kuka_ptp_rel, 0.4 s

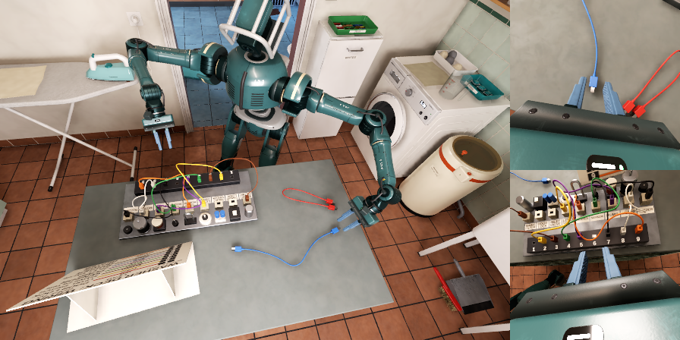R joints 110 61 -104 117 -87 52 13, 489 -169 189, 43 43 -79, 69 -72 -1, 28. L joints 77 93 -90 70 -50 67 -77, 399 599 70, 42 -38 -82, -67 -74 0, 32. Torso joints 387. Base. Camera 916 402 968, -53 -21 -82, -45 89 6

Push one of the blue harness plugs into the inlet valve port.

L: PTP_REL {A1 0.78, A2 0.62, A3 1.79, A4 0.25, A5 -1.41, A6 2.09, A7 1.30}
